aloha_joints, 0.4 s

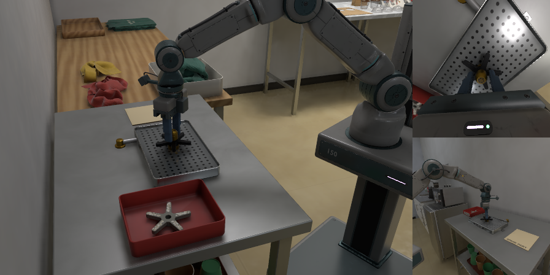R joints 36 45 4 72 -3 63 -145, 579 -345 67, 0 0 -100, -92 -39 0, 37. Torso joints 480. Camera 1133 405 561, -59 -65 -48, -74 67 0
[0.623, 0.779, 0.065, 1.261, -0.053, 1.103, -2.528, 0.33, 0.480]

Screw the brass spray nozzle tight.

[0.531, 0.780, -0.092, 1.262, 0.072, 1.104, -1.871, 0.13, 0.480]
